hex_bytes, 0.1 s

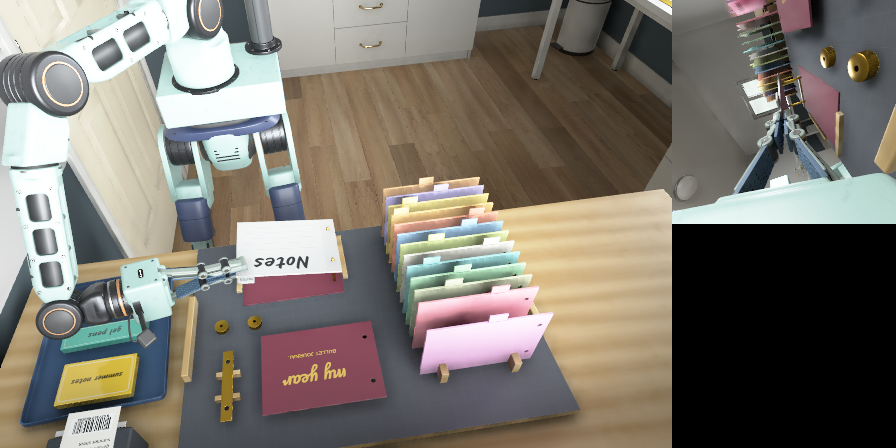R -209 642 516, 92 12 38, -12 99 -1, 3. Base. Camera 745, -3 72 69, 100 5 0

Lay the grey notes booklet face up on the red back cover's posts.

7FB81B80D800800800FFF800800800
